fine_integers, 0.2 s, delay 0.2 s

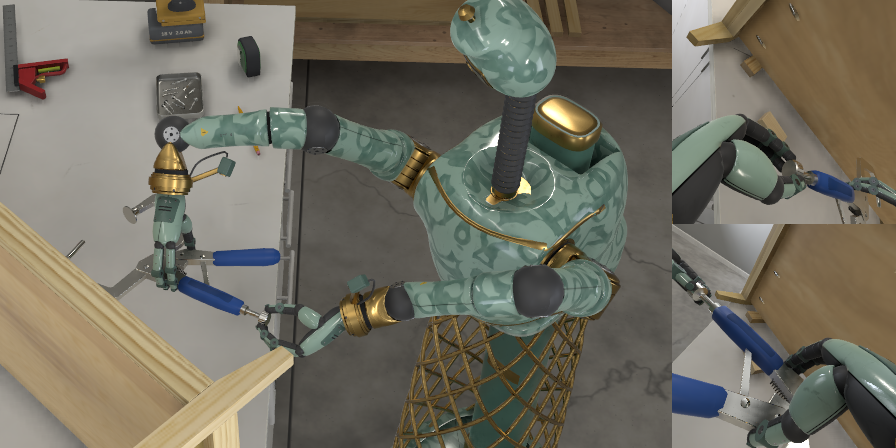R 489 -270 158, -2 20 -98, 88 47 7, 68, tips 12 0 104, 17 80 105, 3 80 105. L 460 -105 155, 34 -94 0, -75 -27 61, 15, tips 13 -26 104, 17 -54 105, 3 -53 105. Camera 1119 679 1450, -49 -48 -73, -72 70 2
48925,-27010,15771,-15357,-25895,-2368,6795,1183,-46,10444,1712,8035,10540,321,7983,10501,45967,-10516,15458,15873,-4719,9814,1480,1304,-2610,10431,1734,-5382,10533,319,-5317,10524

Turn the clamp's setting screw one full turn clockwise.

48895,-26936,15955,-15335,-25908,-2345,5323,1584,3555,10044,1701,5662,10459,306,6790,10419,46084,-10535,15393,15871,-4682,9798,0,1323,-3463,10212,1707,-4594,10322,329,-5194,10498
